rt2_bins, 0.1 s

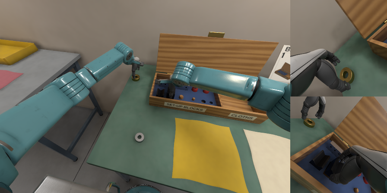R 596 -30 58, 0 0 -100, 100 -1 0, 44, tips 14 17 124, 21 76 125, 3 76 125. L 726 201 56, 5 0 -100, -100 0 -5, 72, tips 15 -3 124, 21 -90 126, 4 -90 126. Base. Head 12 48. Camera 149 16 493, 66 14 -74, 21 -98 0

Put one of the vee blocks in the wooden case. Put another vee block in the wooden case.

0 128 128 126 129 130 129 178 128 128 128 128 128 128 128 128 128 128 128 128 128 128 128 63 128 128 128 128 128 128 128 128 128 128 128 128 128 128
